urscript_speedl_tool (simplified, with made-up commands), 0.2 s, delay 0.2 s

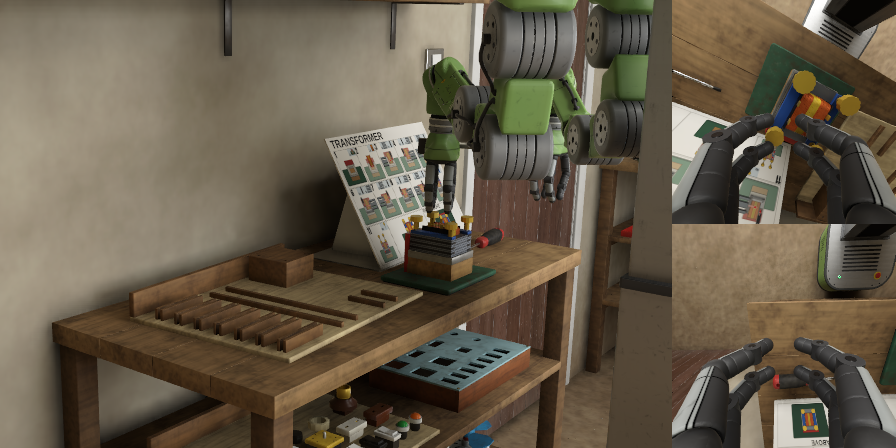R 488 401 2097, 0 100 0, -59 0 -81, 22, tips 18 -19 147, 18 19 147, -18 19 147, -18 -19 146. L 220 389 1897, -1 100 -1, -21 -1 -98, 23, tips 19 20 146, 18 -19 146, -18 -20 147, -18 19 147. Base. Camera 536, 0 22 97, 100 -2 0

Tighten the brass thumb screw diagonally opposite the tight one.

right: speedl(in_tool([0.000, 0.000, 0.000, 0.00, 0.00, 0.00]), a=5)
right: rq_move(209)
right: set_thumb([0.000, 0.000, 0.000])
right: set_index([0.000, 0.000, 0.000])
right: set_middle([0.000, 0.000, 0.000])
right: set_ring([0.000, 0.000, 0.000])
left: speedl(in_tool([-0.003, 0.000, 0.002, -0.02, 0.03, -2.08]), a=5)
left: rq_move(209)
left: set_thumb([0.000, 0.000, 0.000])
left: set_index([0.000, 0.000, 0.000])
left: set_middle([0.000, 0.000, 0.000])
left: set_ring([0.000, 0.000, 0.000])
set_base([0.000, 0.000, 0.00])
